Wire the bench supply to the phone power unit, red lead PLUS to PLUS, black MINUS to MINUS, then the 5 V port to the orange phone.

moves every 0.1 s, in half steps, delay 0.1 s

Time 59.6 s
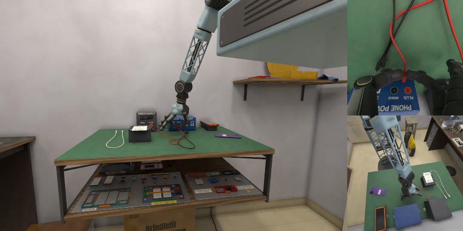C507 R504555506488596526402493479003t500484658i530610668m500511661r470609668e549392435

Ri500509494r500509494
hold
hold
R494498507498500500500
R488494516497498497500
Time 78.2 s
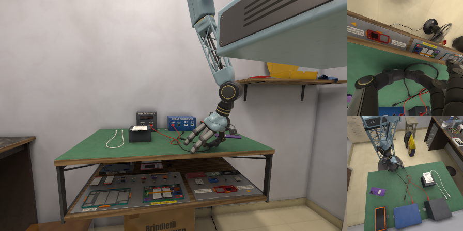C507 R540562431476593526411489456000t500486658i530607670m500506661r470607669e519388420

Rt500501499i500502499m500497497r500501499
Rt500497499i500508494m500504498r500508495
Rt500493500i500514489m500511499r500513491
Rt500492500i500515489m500514500r500513491
Rt500493501r500511492
Rt500496500i500505496
Rm500502500
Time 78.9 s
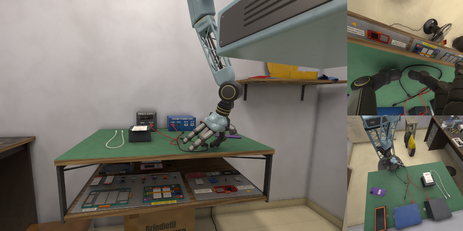C507 R540562431476593526411489456017t500479658i530624658m500519660r470624658e519388420

hold
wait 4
R498494500
R497484503
R494474511500498500500
R488466520500496500500
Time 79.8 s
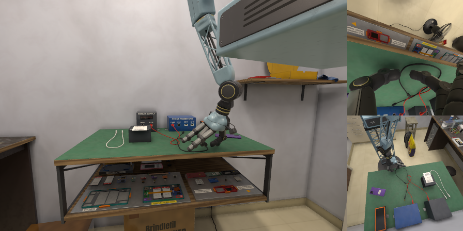C507 R539560431476593526411489456019t500477658i530624657m500520660r470624658e519386419

R478468536500494498500
R464478556498492498500
R452488573499488496500
R447494587499486496500
R444496588499484496500
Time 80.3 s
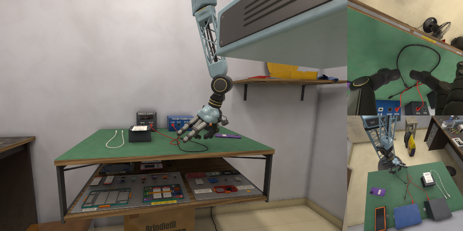C507 R532554443476594525413491451019t500477658i530624657m500520660r470624658e523376416

R442496590498484498500
R450494581500486498500
R462494561500488498500
R475496540
R484498525500496500500
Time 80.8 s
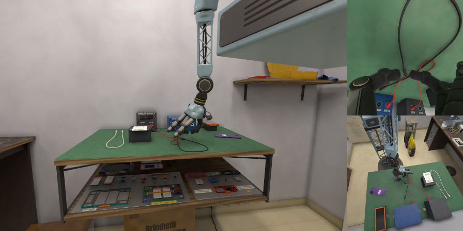C507 R518553464476595521421494439019t500477658i530624657m500520660r470624658e536375422

R491500512
R497500503
hold
hold
R495510505500494500500
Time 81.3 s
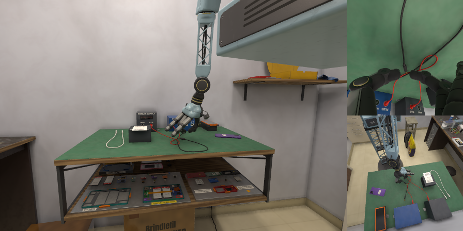C507 R517553467476595520422494438019t500477658i530624657m500520660r470624658e538375423

R490522510500486500500
R487536514500482500500
R487542514500482502500
R488538510500486502500
R495530505
